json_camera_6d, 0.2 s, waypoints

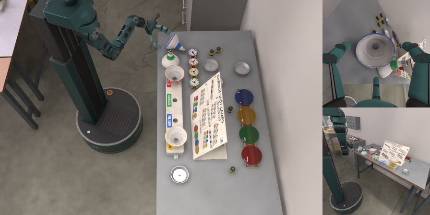R 27 -474 2142, 83 55 12, -25 54 -80, 135, tips 0 -76 152, 65 38 152, -66 38 152. Base. Camera 1741, -3 -47 -88
{"arm": {"position": [0.027, -0.474, 2.142], "rotation": [0.503, -0.638, -0.583, -0.246, 0.541, -0.804], "gripper": 0.135, "thumb": [0.000, -0.076, 0.152], "index": [0.065, 0.038, 0.152], "middle": [-0.066, 0.038, 0.152]}, "base": [0.000, 0.000, 0.000]}

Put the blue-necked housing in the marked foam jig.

{"arm": {"position": [0.027, -0.473, 2.143], "rotation": [0.505, -0.637, -0.582, -0.245, 0.541, -0.804], "gripper": 0.135, "thumb": [0.000, -0.076, 0.153], "index": [0.065, 0.037, 0.152], "middle": [-0.065, 0.038, 0.152]}, "base": [0.000, 0.000, 0.000]}
